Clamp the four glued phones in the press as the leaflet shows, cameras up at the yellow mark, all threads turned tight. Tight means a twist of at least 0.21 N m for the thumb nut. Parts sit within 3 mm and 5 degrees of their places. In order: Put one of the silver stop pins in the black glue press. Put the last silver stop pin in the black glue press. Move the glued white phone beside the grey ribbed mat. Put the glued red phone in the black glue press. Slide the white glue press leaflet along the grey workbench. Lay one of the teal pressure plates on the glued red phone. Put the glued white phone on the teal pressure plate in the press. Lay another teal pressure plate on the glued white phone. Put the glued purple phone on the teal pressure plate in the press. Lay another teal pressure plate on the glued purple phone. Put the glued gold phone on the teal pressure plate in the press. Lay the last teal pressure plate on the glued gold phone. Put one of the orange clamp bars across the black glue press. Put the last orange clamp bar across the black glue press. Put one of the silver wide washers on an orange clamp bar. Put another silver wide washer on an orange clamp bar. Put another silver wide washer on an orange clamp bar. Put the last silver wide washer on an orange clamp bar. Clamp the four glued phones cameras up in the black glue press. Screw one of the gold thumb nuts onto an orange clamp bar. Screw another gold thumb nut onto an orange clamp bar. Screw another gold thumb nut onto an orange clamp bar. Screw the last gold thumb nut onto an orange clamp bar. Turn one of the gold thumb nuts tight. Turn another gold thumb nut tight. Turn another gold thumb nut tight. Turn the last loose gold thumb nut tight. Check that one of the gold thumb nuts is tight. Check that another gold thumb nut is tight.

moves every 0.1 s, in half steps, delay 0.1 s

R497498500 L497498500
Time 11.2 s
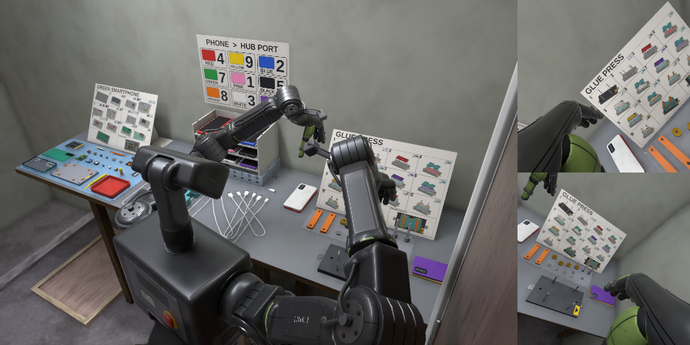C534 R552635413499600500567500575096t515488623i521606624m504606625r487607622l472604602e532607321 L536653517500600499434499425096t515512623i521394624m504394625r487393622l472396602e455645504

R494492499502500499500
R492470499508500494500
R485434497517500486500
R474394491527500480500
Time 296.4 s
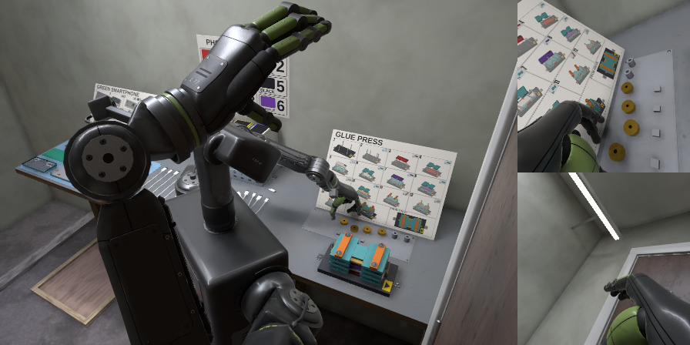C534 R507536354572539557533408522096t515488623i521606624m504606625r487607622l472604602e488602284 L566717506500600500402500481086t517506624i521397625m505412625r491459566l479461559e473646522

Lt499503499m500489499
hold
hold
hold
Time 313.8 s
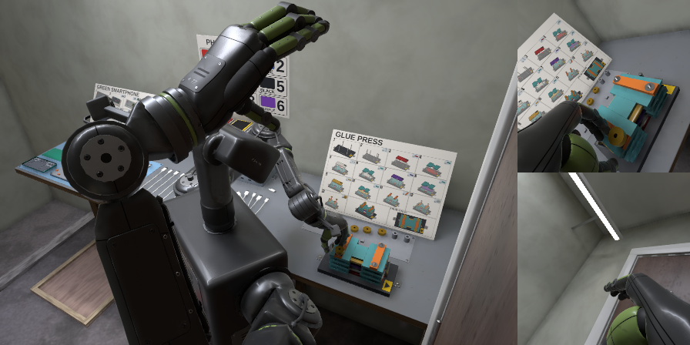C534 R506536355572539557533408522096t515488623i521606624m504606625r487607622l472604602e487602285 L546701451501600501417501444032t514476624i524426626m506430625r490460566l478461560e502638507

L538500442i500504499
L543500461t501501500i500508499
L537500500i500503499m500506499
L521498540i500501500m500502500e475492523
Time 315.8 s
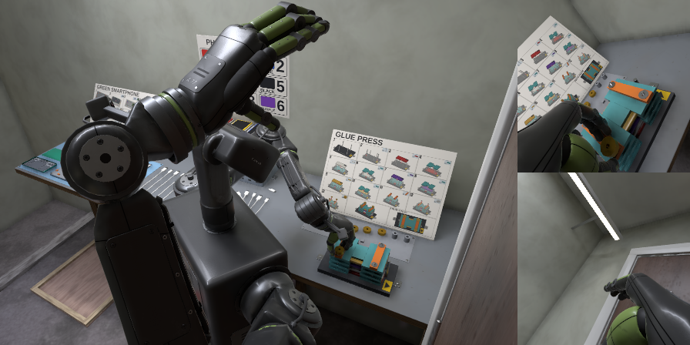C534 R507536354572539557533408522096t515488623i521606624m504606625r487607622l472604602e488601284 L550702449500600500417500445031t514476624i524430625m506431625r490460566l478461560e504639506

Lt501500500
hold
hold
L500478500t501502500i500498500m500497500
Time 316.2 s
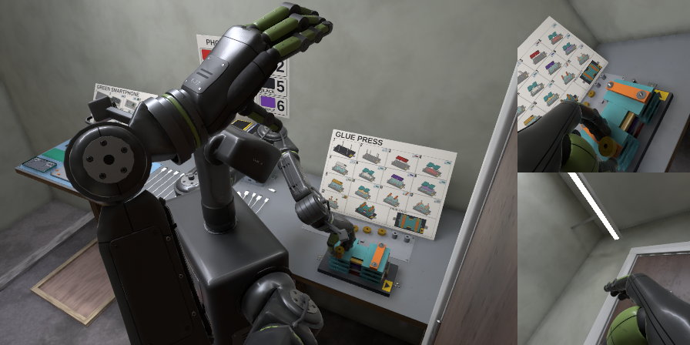C534 R507536354572539557533408522096t515488623i521606624m504606625r487607622l472604602e488602284 L550702449500600500417500445031t514476624i524430625m506431625r490460566l478461560e504639506

L501454502
L504430507500496500500
L508424519500490500500t500501500
L525454552500472500500e484472508
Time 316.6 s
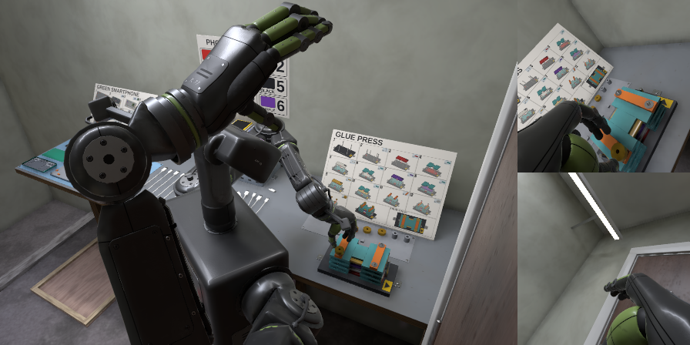C534 R507536354572539557533408522096t515488623i521606624m504606625r487607622l472604602e488601284 L551689451500600500419501442035t515478624i524428625m506428625r490460566l478461560e502632506

L541498586498454501500e486496509
L549528605500444500500
L553538607500442500500
L552540605500442500500
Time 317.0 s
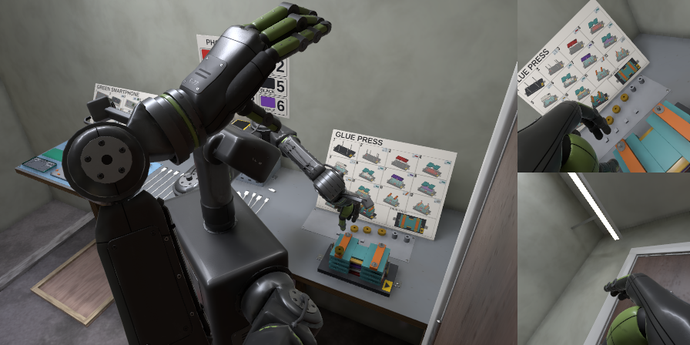C534 R507536354572539557533408522096t515488623i521606624m504606625r487607622l472604602e488601284 L561692471499600500446499416035t515478624i524428625m506428625r490460566l478461560e500634508

L550540604502442499500
L548544598502444499500e517524489
L544552591502450499500
L531564565502464499500
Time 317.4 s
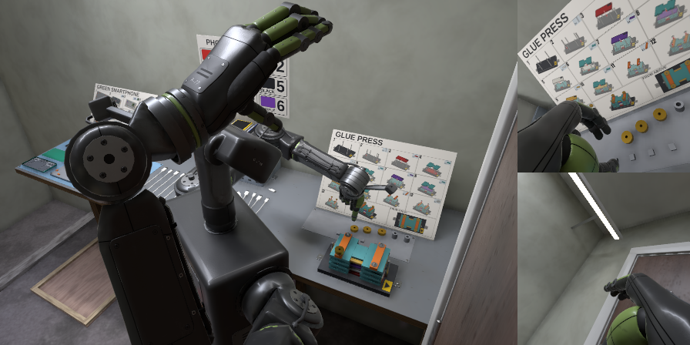C534 R507536354572539557533408522096t515488623i521606624m504606625r487607622l472604602e487602285 L571702492499600499484499401035t515478624i524428625m506428625r490460566l478461560e504641506

L517574536502482499500
L507566512500494497500
L501548502500498497500
L500524500
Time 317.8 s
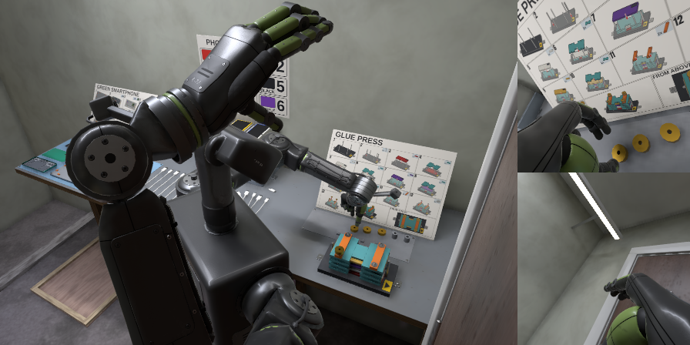C534 R507536354572540557533408522096t515488623i521606624m504606625r487607622l472604602e487602285 L574716496500600499493499400035t515478624i524428625m506428625r490460566l478461560e506649504

hold
hold
L497500500
L498502501
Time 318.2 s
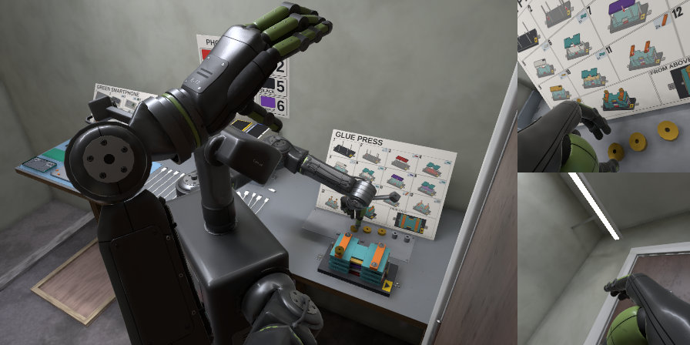C534 R507536354572539557533408522096t515488623i521606624m504606625r487607622l472604602e487602285 L574717496500600500493500400035t515478624i524428625m506428625r490460566l478461560e506649504

L500514500
L500528500
L500534500e506512492
L500528500
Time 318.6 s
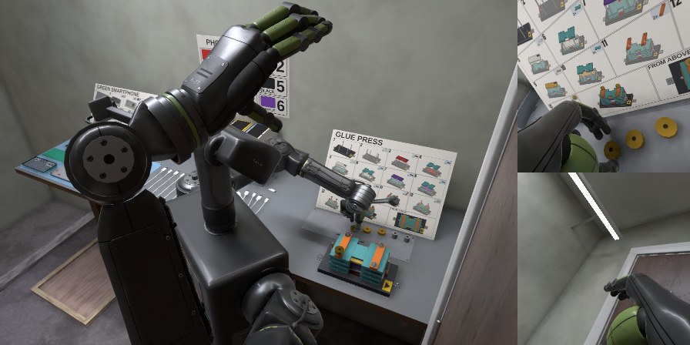C534 R507536354572539557533408522096t515488623i521606624m504606625r487607622l472604602e488602284 L574722496500600500493500400035t515478624i524428625m506428625r490460566l478461560e506652503

L500516500
hold
hold
hold
hold
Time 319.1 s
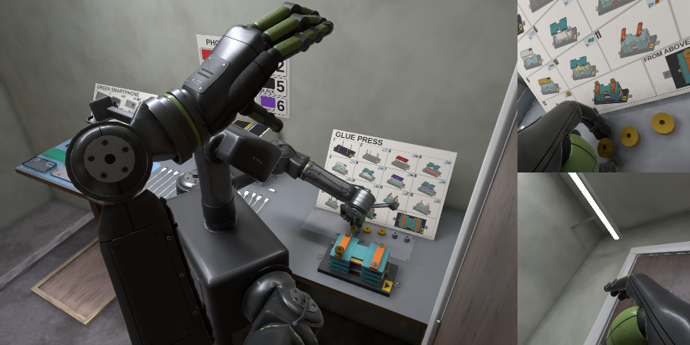C534 R507536354572539557533408522096t515488623i521606624m504606625r487607622l472604602e488601284 L574724496500600500493500400035t515478624i524428625m506428625r490460566l478461560e507653503

hold
hold
L498498501
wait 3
Lt500495500i500504500m500504500
hold
Li500504500m500504500
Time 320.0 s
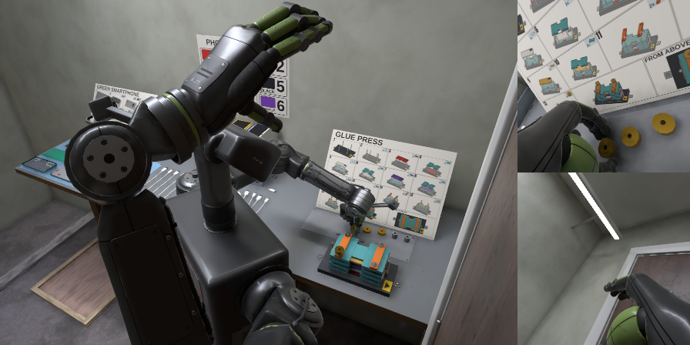C534 R507536354572539557533408522096t515488623i521606624m504606625r487607622l472604602e488601284 L574724496500600500493500400029t515475624i524431625m506431625r490460566l478461560e507652503

Lt500496500i500504500m500504500
Lt500497500i500504500m500504500
Lt500496500i500504500m500504500
Lt500501500i500505500m500499500
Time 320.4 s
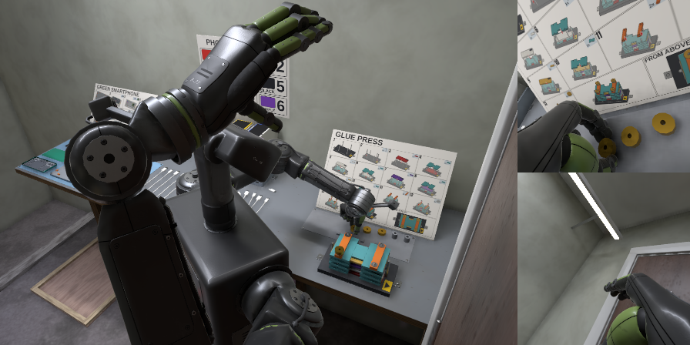C534 R507536354572539557533408522096t515488623i521606624m504606625r487607622l472604602e488601284 L574724496500600500493500400022t515472624i524436625m506434625r490460566l478461560e507652503

Lt500502500i500505500m500499500
Li500503500
Lt500494499i499501499m500503499r500500499
Lt501491498i499501499m500504499r500500497l501500497
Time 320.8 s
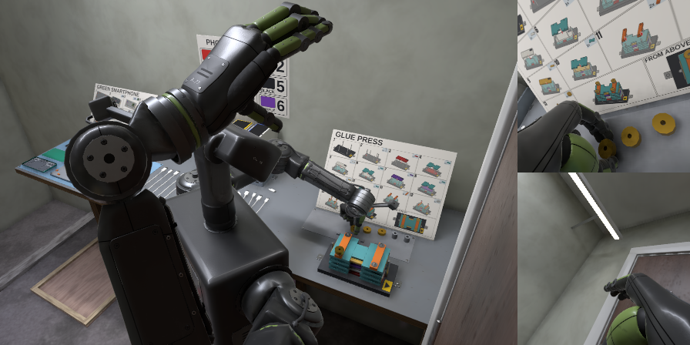C534 R507536354572539557533408522096t515488623i521606624m504606625r487607622l472604602e488601284 L574724496500600500493500400023t515474624i524439625m506433625r490460566l478461560e507652503

Lt500493499
Lr500500497
Lt500494499i500503499m500504499r500500497l500500498
Lt500493499i499504499r500500497l500500498
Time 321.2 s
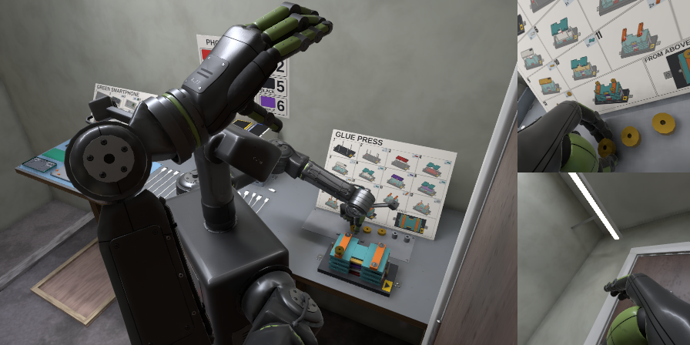C534 R507536354572539557533408522096t515488623i521606624m504606625r487607622l472604602e488601284 L574724496500600500493500400020t515471624i524438625m506434625r490460562l479460557e507652503

Lt500493498r500500497l500500498
Lt500492498m500505499r500500497l501499498
L498486501t500491498i500504499l501499498
L498462501m500505498r500499498l500499498
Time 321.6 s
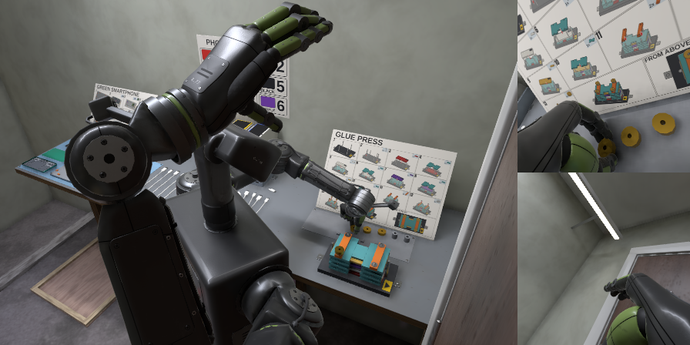C534 R507536354572540557533408522096t515488623i521606624m504606625r487607622l472604602e488601284 L574723496500600500493500400020t515471624i523438625m506435626r490460559l479460554e507652503

L499434498500502500500r500499498l500500498
L495412491500504500500l500500498
L486406470500512500500r499499498l500499498e492448512
L471412441501522502500t500490497i499504499m499506498e489446509
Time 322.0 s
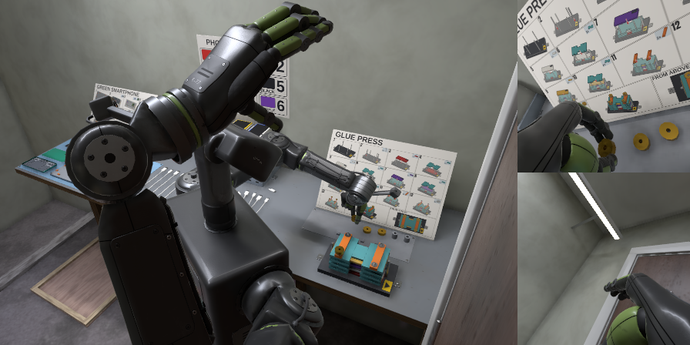C534 R507536354572540557533408522096t515488623i521606624m504606625r487607622l472604602e488601284 L573706493500600500489500401019t515471624i524439625m507435625r490459557l479459551e505644505

L462420417501532502500t500489497r499499499e491450505
L456428407500536500500i499505499r500498499e493458504
L457448408500536500500e499452496
L463486421498530501500e507464489
